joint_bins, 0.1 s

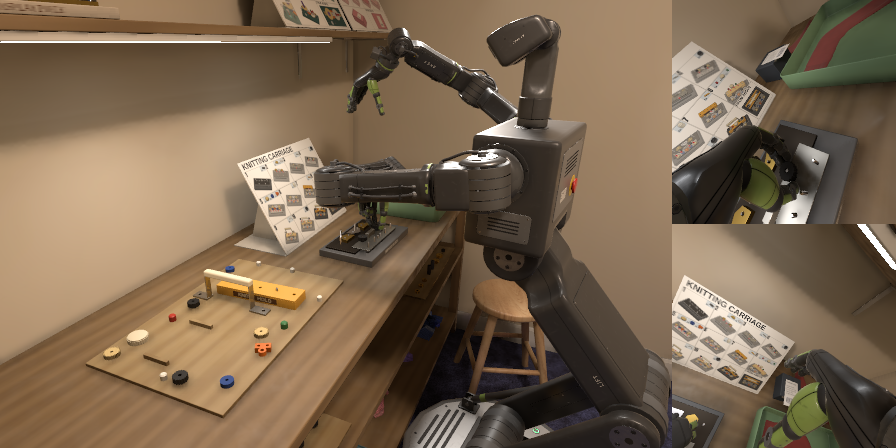R joints 113 35 -78 82 -102 93 -135, 562 -178 385, 0 0 -100, 100 0 0, 96, tips 15 -12 123, 21 106 124, 4 106 125, -13 107 122, -28 104 102. L joints 82 12 -96 100 47 -68 70, 459 -89 54, -1 0 -100, -88 48 1, 30, tips 16 -24 124, 23 -69 125, 6 -69 125, -9 -40 61, -21 -38 56. Torso joints 372. Base. Camera -220 1031 574, 56 -74 -37, -80 -59 -1

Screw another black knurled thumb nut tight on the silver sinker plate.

128 128 128 128 128 128 128 255 128 128 128 128 128 128 128 128 128 128 128 128 128 128 128 125 117 131 121 125 101 159 79 128 128 128 128 128 128 128 128 128 128 128 128 128 128 128 128 128 128 128
